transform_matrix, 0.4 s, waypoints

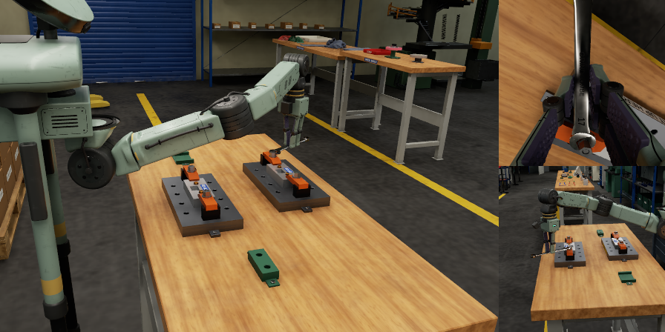R 834 162 93, 0 0 -100, 53 -85 0, 16. Base. Camera 232 -1141 540, 31 88 -35, 95 -32 3
matrix: 0.849 0.528 0.002 0.834 0.528 -0.849 0.004 0.162 0.004 -0.003 -1.000 0.093; gripper: 0.016
base: 0.000 0.000 0.000

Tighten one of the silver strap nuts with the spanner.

matrix: 0.851 0.525 0.000 0.832 0.525 -0.851 0.005 0.158 0.002 -0.004 -1.000 0.094; gripper: 0.000
